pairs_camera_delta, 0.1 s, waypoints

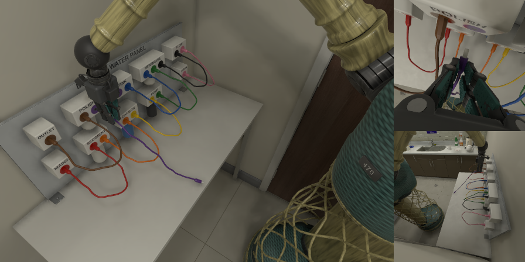R -289 -52 802, -6 67 74, 54 -60 59, 13. Base. Camera 867, 4 -69 -72

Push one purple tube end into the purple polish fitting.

position x=+0 y=+0 z=-1 grip=-13 | base forward=+0 left=+0 turn_left=-0.1
